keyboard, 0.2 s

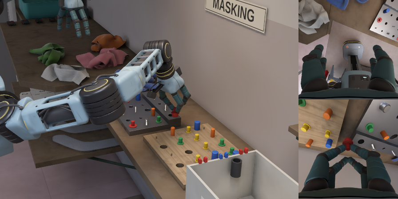R 94 575 1284, 32 90 29, -68 1 73, 6, tips 18 -12 130, 19 11 131, -19 5 131, -19 -6 131. L -279 396 1554, 0 100 0, 67 0 -74, 112, tips 19 66 131, 19 -66 131, -19 -66 131, -19 66 131. Base. Camera 667, 0 40 92, 100 0 0

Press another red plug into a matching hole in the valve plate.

R> a5 f7 w23 q1 x6
